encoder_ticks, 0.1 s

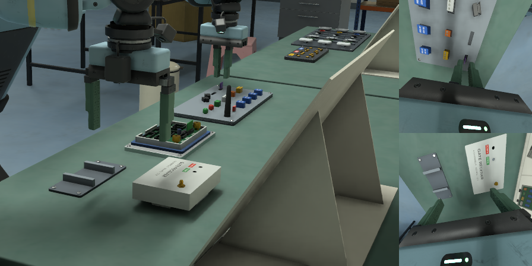R joints 133 39 -96 78 -83 92 -54, 610 -268 114, 1 0 -100, 100 5 1, 109. L joints 136 76 -105 108 -88 87 -55, 463 433 52, 0 0 -100, -100 -6 0, 15. Torso joints 326. Base. Camera 1104 -1095 412, -39 87 -30, 90 43 5
3561,2492,956,2939,1109,3093,1436,109,3594,2913,850,3279,1048,3033,1423,15,326,0,0,2048

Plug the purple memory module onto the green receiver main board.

3561,2491,956,2939,1109,3093,1436,109,3587,2912,848,3280,1043,3025,1425,15,326,0,0,2048
